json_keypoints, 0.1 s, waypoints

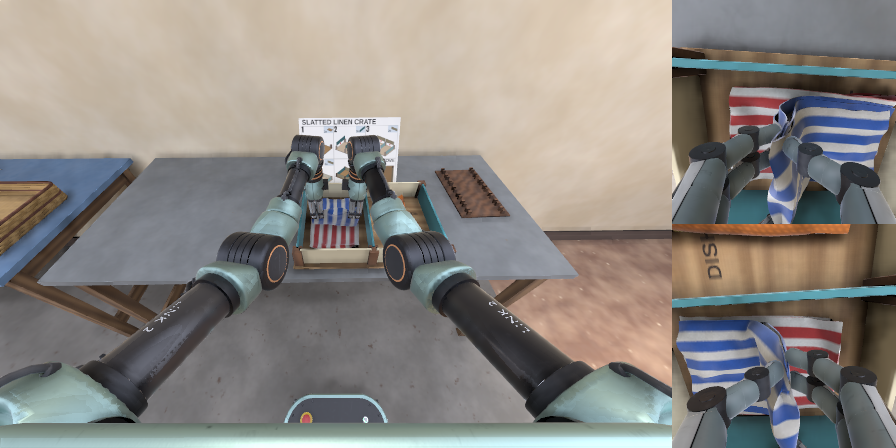R 667 -58 124, 4 5 -100, -100 0 -4, 0, tips 0 -8 143, 12 9 145, -12 8 145. L 666 59 125, 4 -5 -100, 100 2 4, 0, tips 0 7 143, 12 -11 145, -12 -10 145. Base. Head 0 48. Camera 132 0 659, 67 0 -74, 0 -100 0
{"right": {"points": [661.9, -64.3, 243.3, 676.6, -58.0, 123.9, 656.6, -58.1, 123.1], "thumb": [0.0, -8.0, 142.8], "index": [11.5, 8.9, 145.0], "middle": [-11.5, 8.5, 145.4]}, "left": {"points": [661.1, 64.5, 244.5, 676.0, 58.9, 125.1, 655.6, 58.6, 124.3], "thumb": [0.0, 7.4, 142.9], "index": [11.5, -10.5, 145.3], "middle": [-11.5, -9.8, 145.3]}, "base": [0.0, 0.0, 0.000], "head": [-0.001, 0.838]}

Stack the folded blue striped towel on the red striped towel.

{"right": {"points": [645.0, -64.9, 212.6, 654.9, -58.5, 92.7, 634.9, -58.6, 92.7], "thumb": [0.0, 14.7, 129.3], "index": [11.5, -9.8, 135.4], "middle": [-11.5, -11.5, 135.1]}, "left": {"points": [643.4, 65.0, 213.2, 653.4, 59.4, 93.4, 633.4, 59.0, 93.4], "thumb": [0.0, -14.8, 129.0], "index": [11.5, 8.3, 135.6], "middle": [-11.5, 9.9, 135.3]}, "base": [0.1, -0.1, 0.000], "head": [-0.001, 0.832]}
